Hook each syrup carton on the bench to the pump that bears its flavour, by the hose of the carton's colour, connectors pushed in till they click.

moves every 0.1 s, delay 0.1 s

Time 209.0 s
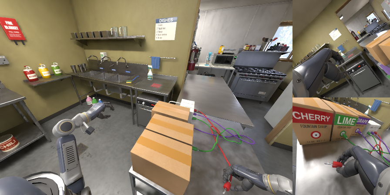C529 R598644302465594495467493594013t514531625i524558626m506559625r490543556l478542550e597627217 L443595374534571562467571437029t515475625i524431626m507431625r490460566l478461559e435635281

R508500494500499500500 B503512498
R509500494 B502512498
R509499495 B502511498
R508499495 B502510498
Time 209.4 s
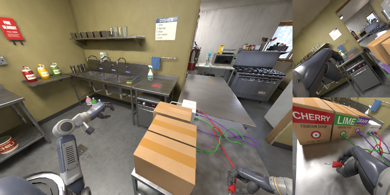C529 R602644300465594494466493594013t514531625i524558626m506559625r490543556l478542550e599626216 L443595374534571562467571437029t515475625i524431626m507431625r490460566l478461559e435635281

R508499495 B503511498
R508499495 B503511498
R506499495500499500500 B502510498
R506500496 B502509498
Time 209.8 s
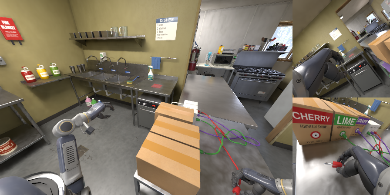C529 R605644298465594494466493594013t514531625i524558626m506559625r490543556l478542550e600626215 L443595374533571562467571437029t515475625i524431626m507431625r490460566l478461559e435635280

R507499495 B502509498
R507499495 B502508498
R506500496 B502508499
R505500496 B502508499
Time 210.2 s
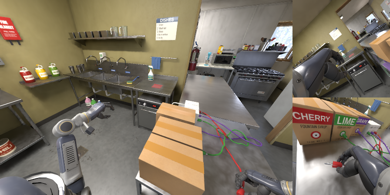C529 R609644297465594494465493594013t514531625i524558626m506559625r490543556l478542550e600625215 L443595374533571562467571437029t515475625i524431626m507431625r490460566l478461559e435635281

R505499497 B502507499
R504499497501499499500 B501507498
R504500496 B501507499
R505499496500500500500 B501506499
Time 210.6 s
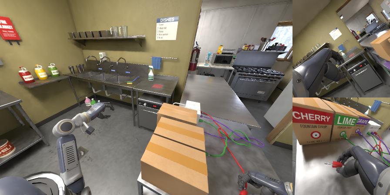C529 R611644295466594494464493593013t514531625i524558626m506559625r490543556l478542550e601624215 L443595374533571562467571437029t515475625i524431626m507431625r490460566l478461559e435635281

R504499497 B502505499
R504499498 B501505499
R504499498 B501504499
R502499497 B501504499
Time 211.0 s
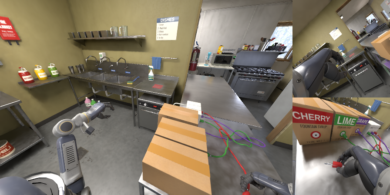C529 R613644294466594494465493593013t514531625i524558626m506559625r490543556l478542550e602624215 L443595374533571562467571437029t515475625i524431626m507431625r490460566l478461559e435635281

R502499497e503497498 B501504499
R502500498 B501503500
R502500498 B501502500
B500502499
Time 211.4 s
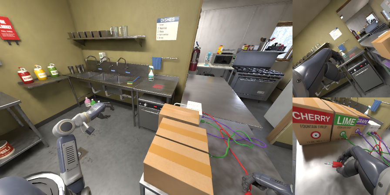C529 R614644294466594494465493593013t514531625i524558626m506559625r490543556l478542550e603623214 L443595374534571562467571437029t515475625i524431626m507431625r490460566l478461559e435635281

B500502499
R500499498
hold
B500501500
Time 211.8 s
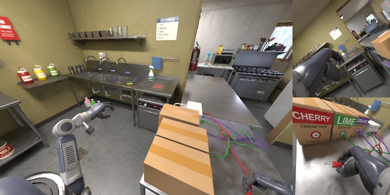C529 R614644294466594494465493593013t514531625i524558626m506559625r490543556l478542550e603623214 L443595374534571562467571437029t515475625i524431626m507431625r490460566l478461559e435635281

hold
R500499499
hold
hold
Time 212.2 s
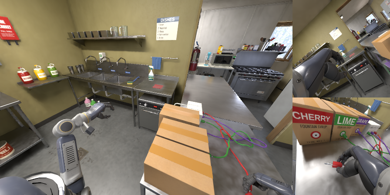C529 R614644294466594494465493593013t514531625i524558626m506559625r490543556l478542550e603623214 L443595374533571562467571437029t515475625i524431626m507431625r490460566l478461559e435635281

R499499499500501500500 L501501498499500500500t500498500i500502500
R496499499498505500500 L508507491495501498500t500494500i500506500m500505501
R492498498496510500500 L516515483490503496500i500506500
R486497497493517499500 L524523476484504495500t500494500i500507500m500505500
R482497496491523499500 L529528471481505493500t500495500i500507500m500507500
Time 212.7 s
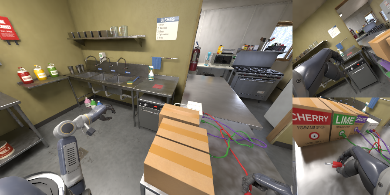C529 R612644293465593493475498597013t514531625i524558626m506559625r490543556l478542550e599626212 L448600368538576553468565431019t515470625i524437626m507435626r490460566l478461559e437637277

R480496496490526500500 L531530470480505493500t500495500i500506500
R480496496490526500500 L531530470479505493500t500495500m500506500
R480496496490526499500 L532530470479506493500t500495499i500504499m499503499l501500500
R480497497490526499500e487508500 L532531470479506493500t501487496i499507498m499506497r500500498l501500498
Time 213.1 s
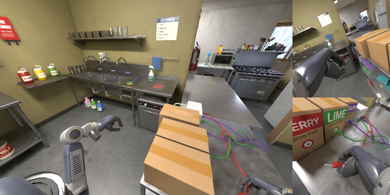C529 R603642292463593493514513598013t512531624i524558626m506560626r490543556l478542550e589632211 L463614354550583525468544416006t515464625i524444626m507442626r490460566l478461559e444640270

R480497497490526500500e490506503 L531532470479505493500t500499500i500500499m500501500r500501500l500500501
R478498498490526500500e491505507 L532531470480505493500r500500501l500500501
R476500501490523500500t507529489i497483494m500484493 L535529471481505493500i500497501r500500501
R476502503492520500500t508532487i497482493m499483492 L538527474482505494500i500499501
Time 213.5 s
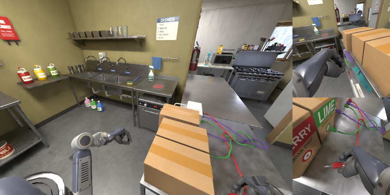C529 R594642292462592494550526583013t510531624i524557626m506561626r490543556l478542550e585634213 L478628340560580494465520408002t515461624i523445625m506444625r490460566l479461560e450642260

R482502503494515500500t509535484i496480491m498481490 L537522478485504495500
R487502501496510500500t510536485i495482492m498480490 L534517482488503496500
R493500500t511535485 L527512487492502497500
Rt511534486 L518507491495501498500
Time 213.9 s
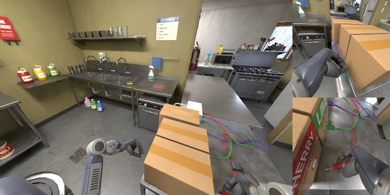C529 R587643293461592494565532569010t507533624i524554626m502560626r490543556l478542550e584635216 L494637330564572474460502408003t515462624i523444626m506444626r490460566l479461560e454642254

Rt512535485i496482492 L509503495
R500500499500501500500
hold
hold
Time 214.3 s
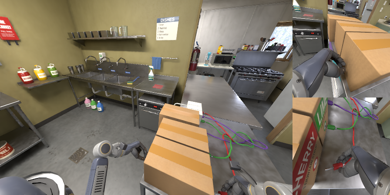C529 R587642293461592494565532569009t507533624i525554626m503560626r490543556l478542550e584635216 L498639329565571471460500408003t515462624i523444626m506444626r490460566l479461560e454642253

hold
R499499498
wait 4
L499500499
L498500499
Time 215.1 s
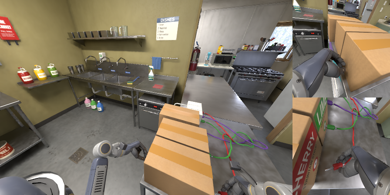C529 R587642293461592494565532569009t507533624i526553625m503560626r490543556l478542550e584635216 L498639329565571472460500408003t515462624i523444626m506444626r490460566l479461560e454642253

hold
hold
hold
R497500502
R495501505
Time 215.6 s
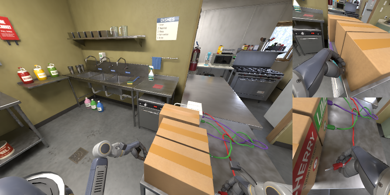C529 R587642293461592494565532569009t507533624i526553625m503560626r490543556l478542550e584635216 L497639329565571472460500408003t515462624i523444626m506444626r490460566l479461560e454642253

R494501507
R493501508
R493500508
R494500508500500500500
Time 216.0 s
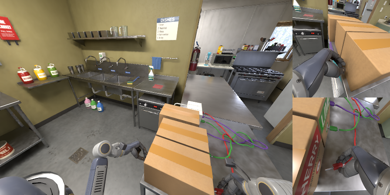C529 R584643297461592494565532569009t507533624i526554626m503560626r490543556l478542550e586634219 L497639329565571472460500408003t515462624i523444626m506444626r490460566l479461560e454642253

R495500506
R496500504
R498500502
hold
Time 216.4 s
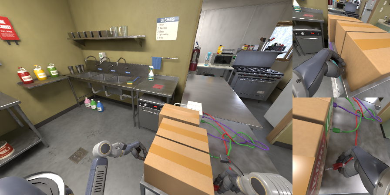C529 R582644300460592494565533569009t507533624i526554626m503560626r490543556l478542550e587634221 L497639329565571472460500408003t515462624i523444626m506444626r490460566l479461560e454642253

R499499499
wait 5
R499499499
hold
hold
R498499499
R496498500
R495498500
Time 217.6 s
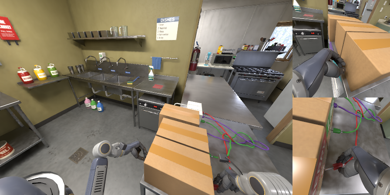C529 R582643300460592494565532569009t507533624i526554626m503560626r490543556l478542550e587634221 L497639329565571472460500408003t515462624i523444626m506444626r490460566l479461560e454642253

R496499500
R496500500
R496500500
hold
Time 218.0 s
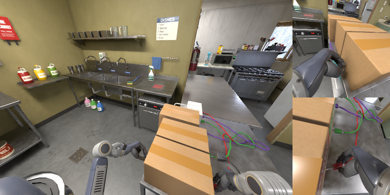C529 R580643301460592494565532569009t507533624i526554626m503560626r490543556l478542550e587634222 L497639329565571472460500408003t515462624i523444626m506444626r490460566l479461560e454642253

R499499499
hold
hold
R499498497 L500500499
R498498495 L501500499
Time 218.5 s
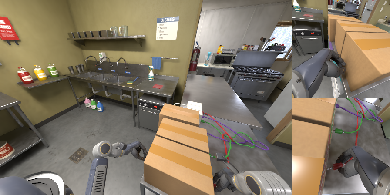C529 R580643301461592494565532569009t507533624i526554626m503560626r490543556l478542550e587634222 L497639329565571472460500408003t515462624i523444626m506444626r490460566l479461560e454642253

R498498493e500500496 L502499498
R497498492 L503499498
R496498492 L503499498
R494498493 L502499498
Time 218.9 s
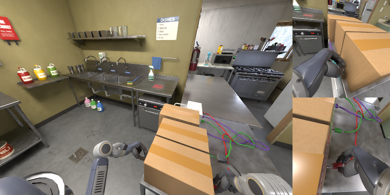C529 R579643298461592495565532569009t509534624i526556626m503560626r490543556l478542550e585634220 L499639329565571472460500408003t515462624i523444626m506444626r490460566l479461560e454642252

R493498495 L501499498
R493499497 L500500498
R492499499
R492499499
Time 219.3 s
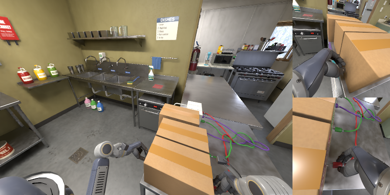C529 R578642297461592495566532568009t511534624i527557627m503559626r490543556l478542550e585635220 L499639328565571472460500408003t515462624i523444626m506444626r490460566l479461560e454642252

R492499499
hold
hold
hold
Li501499500
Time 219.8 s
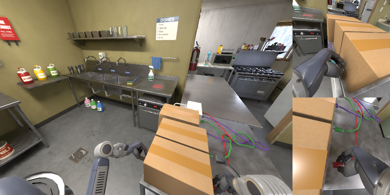C529 R577642298461592495566532568009t511534624i527557627m503560626r490543556l478542550e585635221 L499639328565571472460500408003t515462624i523444625m506444626r490460566l479461560e454642252

R493500499 L497499499
hold
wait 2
R493499497
R493499495
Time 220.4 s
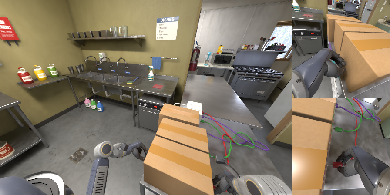C529 R577642298461592495566532568009t511534624i527557627m503559626r490543556l478542550e584635221 L499639328565571472460500408003t515462625i524444625m506444626r490460566l479461560e454642252

R493499495
R493499495
R492500496 Li499501500
R492501498
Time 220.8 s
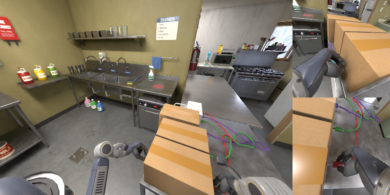C529 R577642296461592495566532568009t512535624i527558627m503560626r490543556l478542550e583635219 L499639328565571472460500408003t515462625i524444626m506444626r490460566l479461560e454642252

hold
R491500499
hold
hold
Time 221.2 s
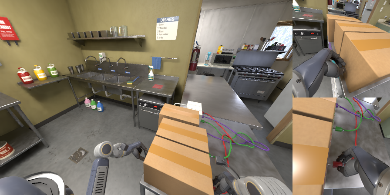C529 R576642297461592495566532568009t512535624i527558627m503560626r490543556l478542550e583635220 L499639328565571472460500408003t515462625i523445626m506444626r490460566l479461560e453642252

hold
R494500498t507530487i493480492r500500501l500500501
R495500498t505515494i496491496m503490495r500499502l501499503
R496499499500500500500t504498499i498503498m503502498r500499505l501498507
R498499499t503492500i498507498m502506499r500498505l501497506
R498500499500496501500t503490501i498507498m501505499l500499505
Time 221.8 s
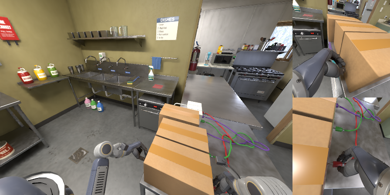C529 R577642297461592495567531568014t513534623i525562626m505564626r490542560l479540555e584635220 L499639328565571472460500408003t515462625i523445626m506444626r490460566l479461560e454642252

R500501500501491503500i498505499m502502499r500500502l500499503 L499500499
R501501501502487504500t500497500m502501499r500500502
R501502502502484505500t500501500i500500501r500500502
R501502501501484505500t500501500i501499501m500499500r500500502e510495498
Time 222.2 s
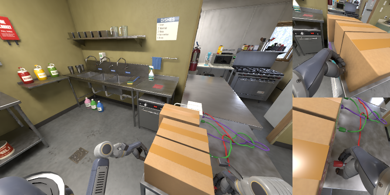C529 R577642297458590490554533578028t515526624i523568625m507568625r490541563l478539559e585635219 L499639329565571472460500408003t515462625i523445626m506444626r490460566l479461560e454642252

R500501501502486504500r500500502
R500500500501492502500i500499500
Rr500499501
Rr500499501
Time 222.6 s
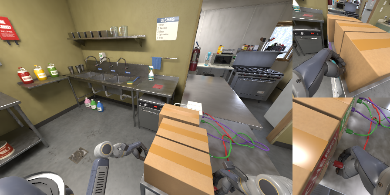C529 R577643298456588484538534586026t515527624i524567626m507567625r490541565l478539559e588633219 L499639329565571472460500408003t515462625i523445626m506444626r490460566l479461560e454642252

R499500499501500500500
hold
R499499499500500500500
hold
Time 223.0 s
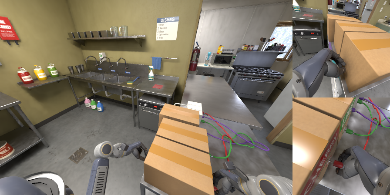C529 R577643298456588485538534586026t515527624i524567626m507567625r490540566l478539559e587634219 L499639329565571472460500408003t515462625i523445626m506444626r490460566l479461560e454642252

Rt500504500i500495500m500496500
R499501499t500505500i500494500
R499501498i500494500m500496500
Rt500504500i500499499m499500500
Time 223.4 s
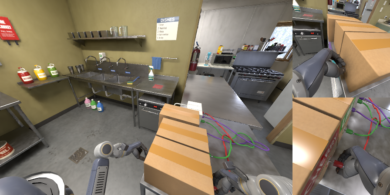C529 R577643298456588485538534586019t515530624i524564626m507565625r490540566l478539559e587634218 L499639328565571472460500408003t515462625i523445626m506444626r490460566l479461560e454642252

Rt500504499i499495499m499498499
Rt501516494i498489496m499491496r500501498l501501498
R499500497t503527489i497482494m500485494r500500497
R498500497t503530486i497480492m500484493r500500497l501501497
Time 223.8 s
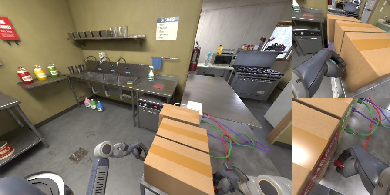C529 R577643297456588485538534586015t516533624i524563626m506563625r490541565l479539558e587634218 L499639328565571472460500408003t515462625i523445626m506444626r490460566l479461560e454642252

R498499497t503529487r500500497
R496499497r500500497l500500498
R494499497r500500497l500500498
R492499498r500500497l500500498
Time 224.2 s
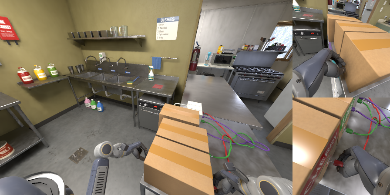C529 R577643297456588485539534586014t516534623i524563626m507563625r490540561l479540555e586634218 L499639328565571472460500408003t515462625i523445626m506444626r490460566l479461560e454642252

R491499499
Rr500501497l500501498
hold
hold
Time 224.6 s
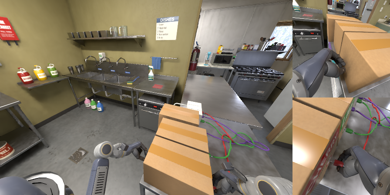C529 R576643297456589485539534585014t515534623i524563626m507564625r490541558l478540553e585634218 L499639328565571472460500408003t515462625i523445626m506444626r490460566l479461560e454642252

R494499497r500501499l500501498
R496499495
R496499495
Rt502527488r499501499
